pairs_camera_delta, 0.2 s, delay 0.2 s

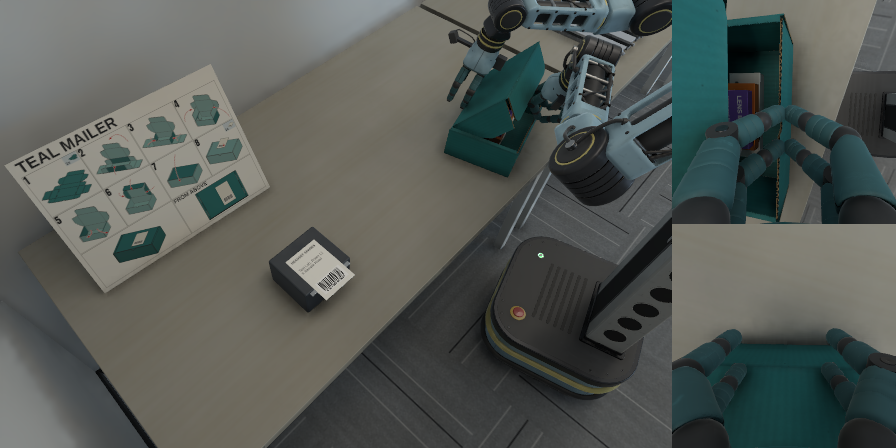R 318 -333 1175, -18 52 84, 49 -69 53, 75, tips 19 -45 131, 19 46 131, -19 46 131, -19 -46 131. L 485 -263 1103, 0 21 98, 85 51 -11, 0, tips 19 7 130, 19 -6 130, -19 -6 130, -19 7 130. Base. Camera 1619, -1 -58 -81

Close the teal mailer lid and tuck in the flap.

R: position x=+18 y=-5 z=-25 rotation rx=-2.6 ry=+4.3 rz=-3.0 grip=+1 thumb thumb_x=+0 thumb_y=+0 thumb_z=+0 index index_x=+0 index_y=+0 index_z=+0 middle middle_x=+0 middle_y=+0 middle_z=+0 ring ring_x=+0 ring_y=+0 ring_z=+0 | L: position x=+0 y=+0 z=+0 rotation rx=+0.0 ry=+0.2 rz=-0.1 thumb thumb_x=+0 thumb_y=-1 thumb_z=-1 index index_x=+0 index_y=+3 index_z=-1 middle middle_x=+0 middle_y=+3 middle_z=-1 ring ring_x=+0 ring_y=-4 ring_z=-1 | base forward=+0 left=+0 turn_left=+0.0
